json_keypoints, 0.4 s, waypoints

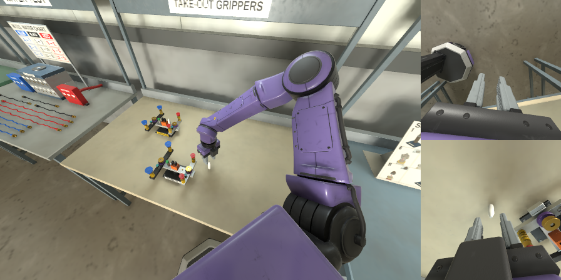R 462 -230 85, 0 -1 -100, -18 98 -1, 37. L 350 429 221, 0 0 -100, 96 27 0, 26. Base. Head -30 48. Camera 118 -39 669, 58 -33 -75, -50 -87 0
{"right": {"points": [462.0, -228.6, 205.4, 467.1, -257.6, 85.6, 456.9, -201.6, 85.2]}, "left": {"points": [350.8, 428.9, 341.3, 372.6, 435.6, 221.2, 328.4, 423.0, 221.3]}, "base": [0.0, 0.0, 0.000], "head": [-0.522, 0.844]}

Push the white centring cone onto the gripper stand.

{"right": {"points": [461.0, -228.6, 145.3, 466.1, -257.6, 25.5, 455.9, -201.5, 25.1]}, "left": {"points": [350.7, 428.8, 341.3, 372.6, 435.5, 221.3, 328.3, 422.9, 221.3]}, "base": [0.1, 0.0, 0.000]}
